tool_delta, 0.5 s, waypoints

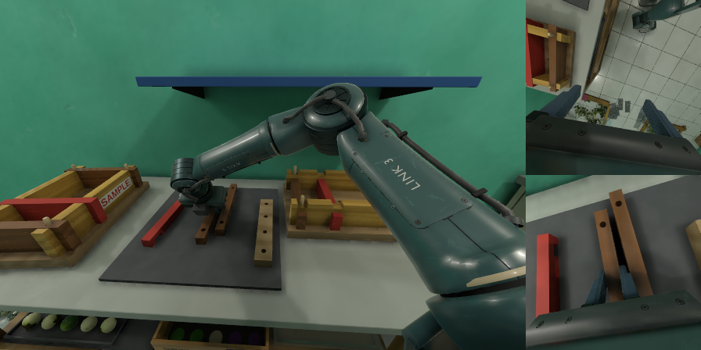R -151 361 452, 3 85 53, 100 0 -6, 23. L -534 84 86, 1 100 0, 6 0 -100, 110. Base. Camera 1239, 0 47 88, 100 0 0

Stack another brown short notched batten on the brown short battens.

R561510400500500500477 L500500500 B500500500
